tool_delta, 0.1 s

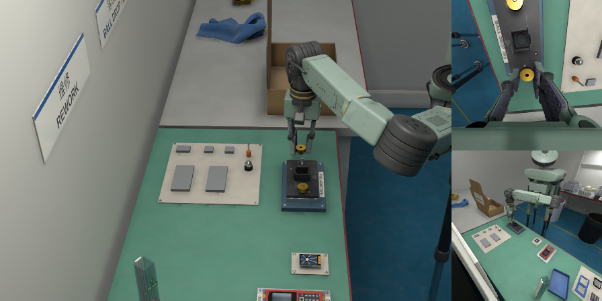R 151 968 1361, -1 100 0, -98 -1 21, 24. Base. Camera 1059, -2 58 81, 100 4 0

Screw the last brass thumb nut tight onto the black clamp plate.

R501495510500500492495 B500500500
